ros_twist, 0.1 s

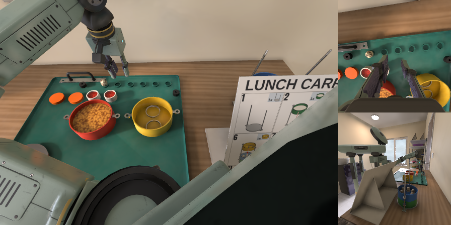R 662 -120 98, 14 -9 -99, -62 -78 -2, 33. Base. Head -33 55. Camera 217 -39 436, 48 -31 -82, -54 -84 0

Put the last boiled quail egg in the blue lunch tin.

twist: {linear: {x: 0.145, y: 0.149, z: -0.048}, angular: {x: -0.11, y: -0.05, z: 0.32}}
gripper: {position: 0.033}
cmd_vel: {linear: {x: 0.000, y: 0.000}, angular: {z: 0.00}}
head: {pan: 0.00, tilt: 0.00}
